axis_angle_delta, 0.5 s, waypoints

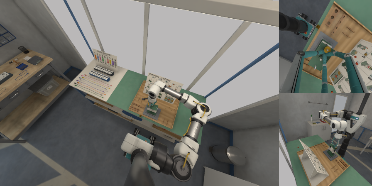R 415 71 201, -1 0 -100, 100 5 -1, 3, tips 0 -10 198, -1 8 195, -6 -1 197. Base. Camera 37 21 1138, 43 20 -88, 42 -91 0

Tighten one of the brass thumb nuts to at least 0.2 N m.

position: -0.1 0.1 -0.1; rotation: 0.14 0.13 0.98 0.2; gripper: 1.4; thumb: 0.0 -0.5 0.0; index: 1.2 0.0 0.3; middle: -0.6 0.8 0.2
base: 0.0 0.0 0.0
